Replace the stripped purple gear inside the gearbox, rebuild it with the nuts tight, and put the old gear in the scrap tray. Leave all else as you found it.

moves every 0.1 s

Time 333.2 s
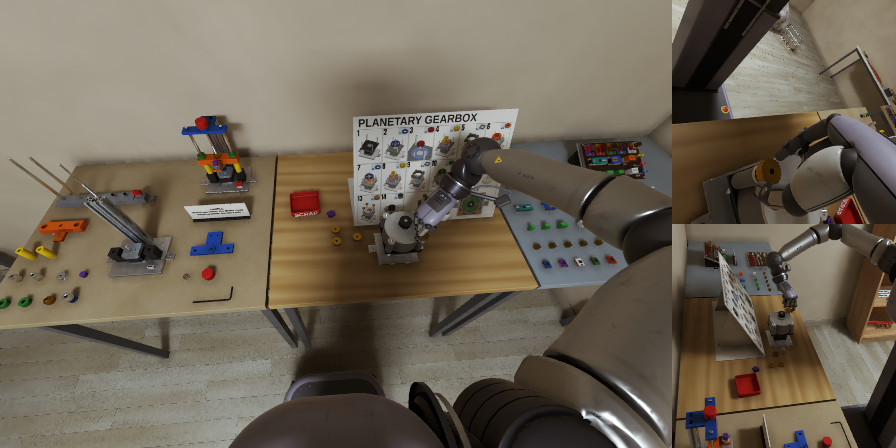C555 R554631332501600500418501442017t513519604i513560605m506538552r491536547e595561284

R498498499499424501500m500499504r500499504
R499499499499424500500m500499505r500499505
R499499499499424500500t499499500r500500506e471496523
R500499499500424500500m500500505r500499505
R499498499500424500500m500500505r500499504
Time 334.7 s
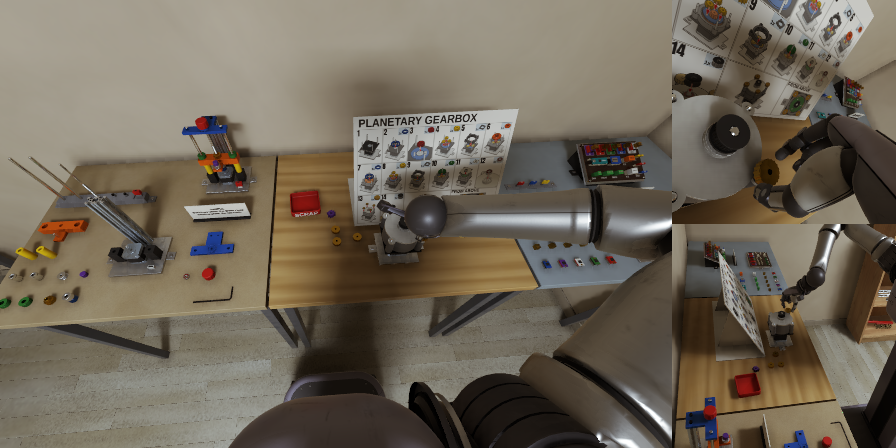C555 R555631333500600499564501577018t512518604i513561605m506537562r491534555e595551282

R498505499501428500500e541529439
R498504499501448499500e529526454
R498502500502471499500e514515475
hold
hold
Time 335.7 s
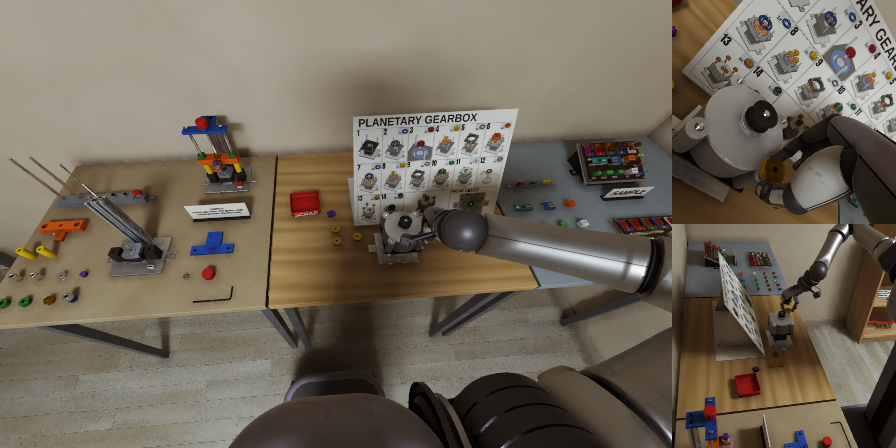C555 R554633333500600500513500599013t512521605i512557606m506537562r491534555e606559266

Rt500502500i500494500
Rt501503499i501496499
Rt501507498i501492498m500500499r500500499
Rt501511498i502490497m500500497r500500497
hold
R499499499500513500500m500500497
R499499499499537500500t501510497i501490497m500500497r500500498
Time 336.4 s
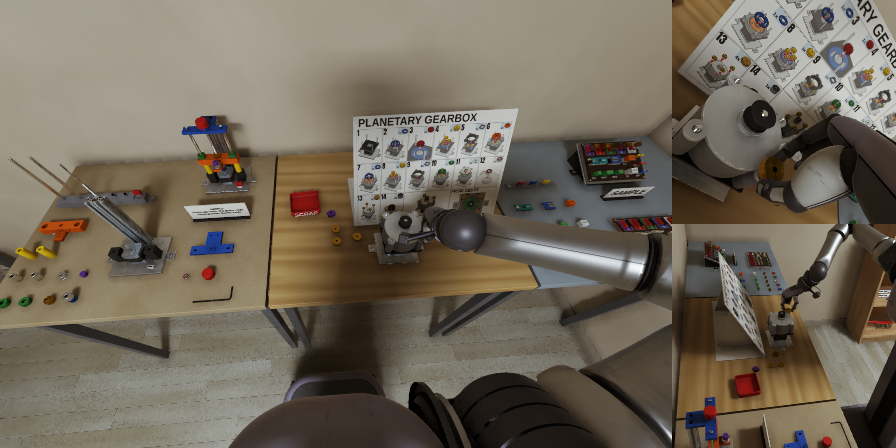C555 R554632333500600500520500598011t513523605i513556606m506537559r492534552e605558267

R499500500500559500500r500500498
R499500500500572500500m500500497r500500498e459483559
R499499500501576499500t501508498i501491498r500500498
R499499499501577499500t502510498m500500497r500501498
R499499499501578499500r500501498
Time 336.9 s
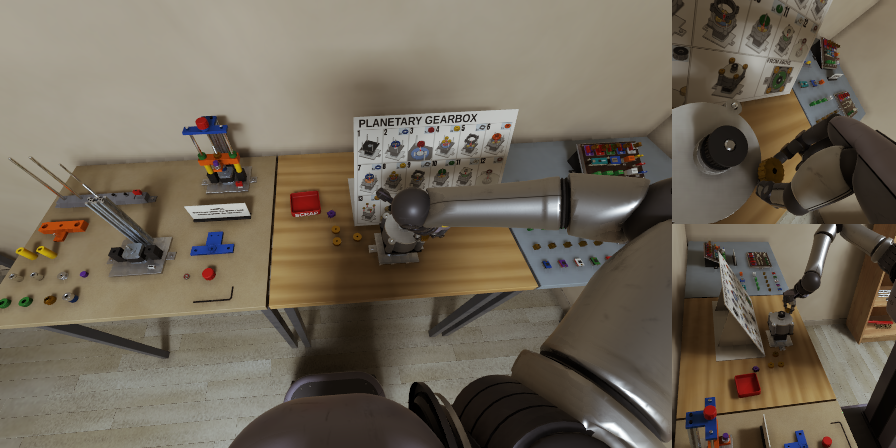C555 R555633333500600499594500534012t512521604i513554605m506537555r491535549e590552288

R498499499501578499500r500501498
R498500499500578499500m500501499
R498500500500578500500
R499500500500578500500t503512497r500501499
R499499500500578500500
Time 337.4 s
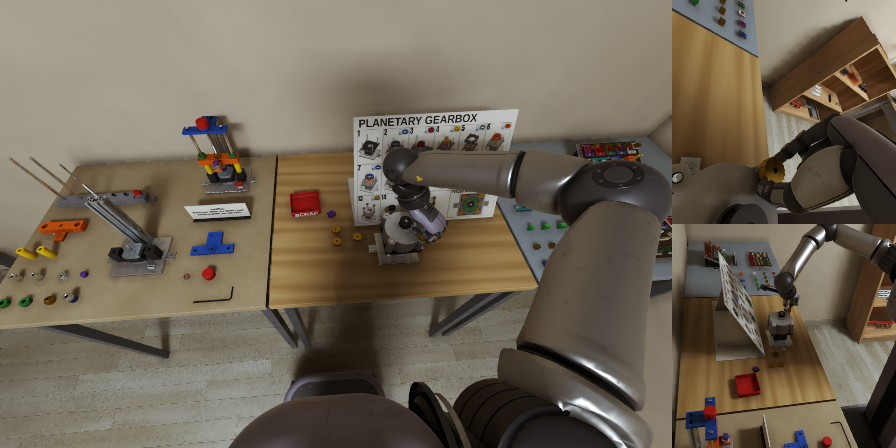C555 R555633332500600500571500430011t512522604i513555605m506538553r491536547e580557298

R499499500500578500500e507517498
R500500500500578500500
R500500500500578500500
R500500499500578500500
R500499499500578500500
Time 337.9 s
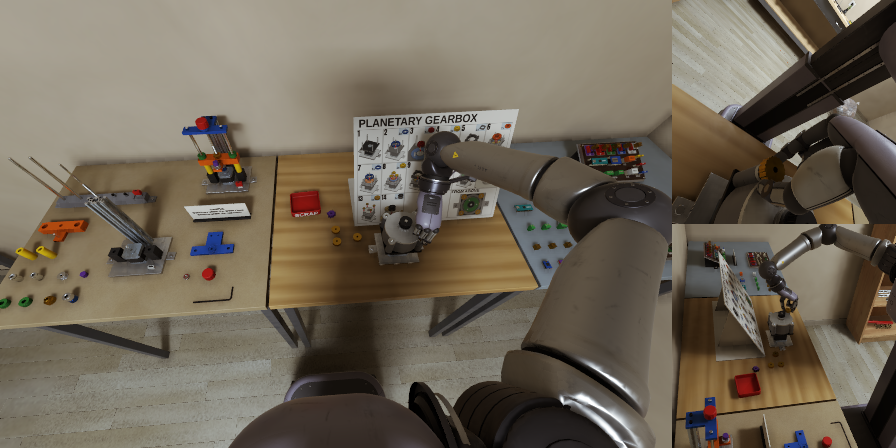C555 R554633332500600500479500402011t512523604i513555606m506538553r491536547e585562295

R501499499500578500500
R501500499500579500500
R500500499500579500500
R500500499501579500500t503510498i501490497
R500500499501578500500
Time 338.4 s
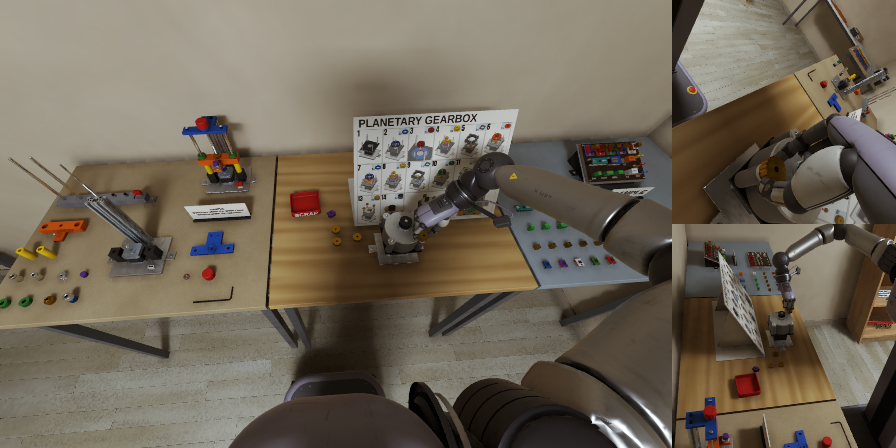C555 R555633333502600499401502488011t512524604i512556606m506538553r491536547e601563277

R499499499501565501500
R498499499501541502500
hold
hold
hold
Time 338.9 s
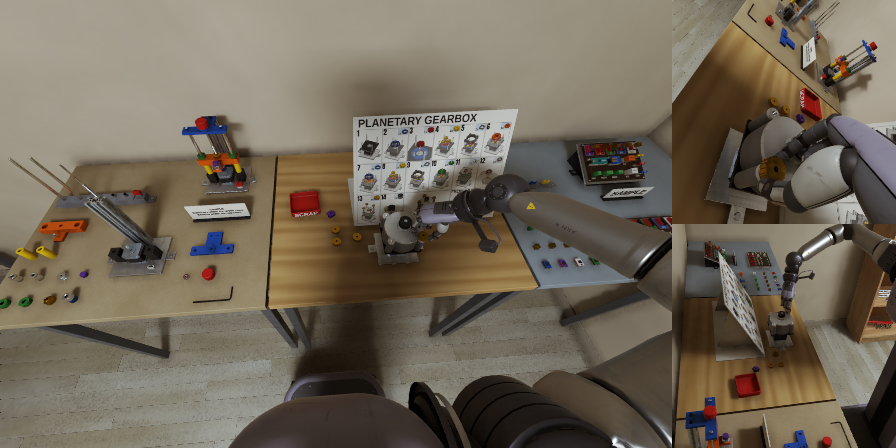C555 R554633333500600499406500535011t512524604i512556605m506538553r491536547e607565265

R499499499501500500500
hold
R499499499501499500500t502507498i501491498
R499499499500494500500t501502500i501497500
R499499499500485500500t500499500i500501500
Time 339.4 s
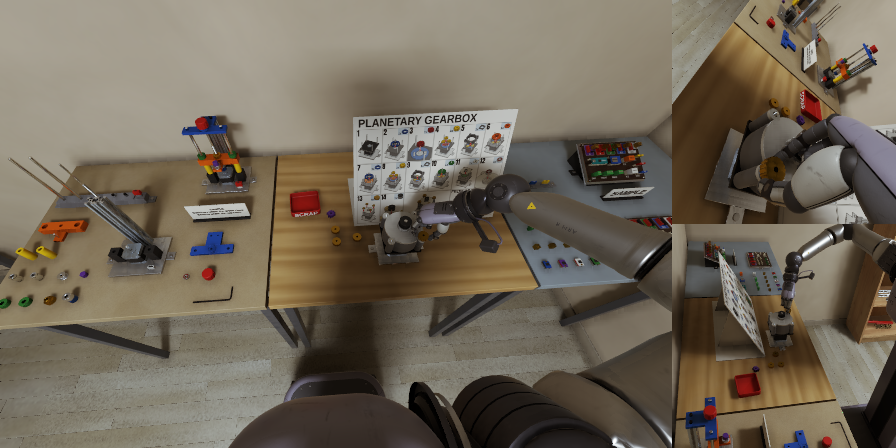C555 R554633333500600500406500533011t512523604i512556606m506538553r491536547e607565265

R499497499500466499500t500498500i500502500
R499495500500446499500t500497500i500503500e481494539
R499494500500432500500t500497500e473495549
R498493500500426501500i500502500
R498495500500424501500
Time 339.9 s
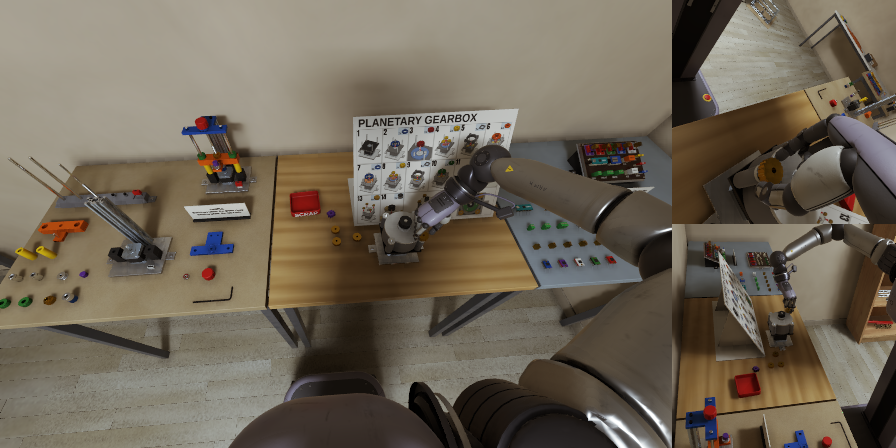C555 R555632332501600500408501462017t512520605i512560606m506538553r491536547e599563280

R498496500499424501500t500499500i500500499m500499503r500499503
R498498499499424500500m500499506r500499504
R498498499499424500500i500499500m500498506r500500505
R499498499499424500500m499500505r500499505
R500499499500424500500m499500504r500499504
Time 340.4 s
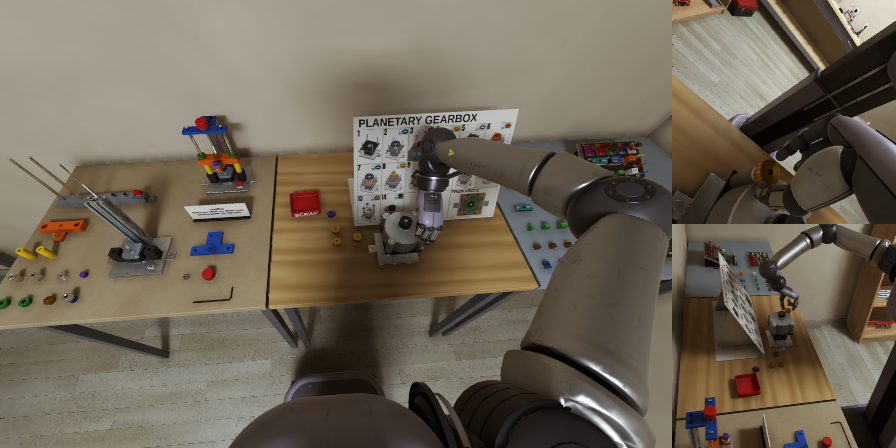C555 R554631332500600500492500400016t512519604i512560605m506536559r491535552e584561295

R500499499500424500500m500500502r500499503
R499499500500424500500m500500502r500499502
R499499500500424499500e498488499
R499498500500424499500
R499499499500424499500
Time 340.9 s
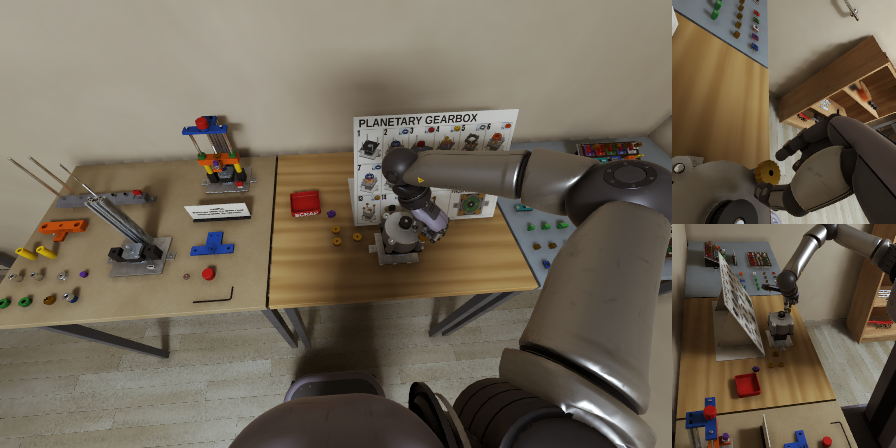C555 R555631333500600500590500457017t512519604i512560606m505536562r492534555e581556297

R499498499500424500500
R498499499500424500500
R498499499500424499500e534496467
R498501499500424499500
R498502499500424499500
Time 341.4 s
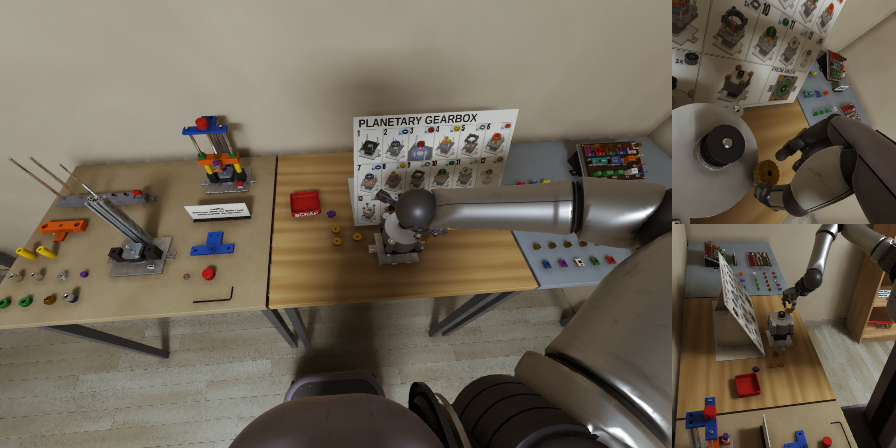C555 R555631333500600499579501561017t512519604i512560606m505536562r492534555e592552286

R498504499500424500500
R497505499501428500500e540527439
R497503499501448499500e528525454
R498501500502471499500
hold
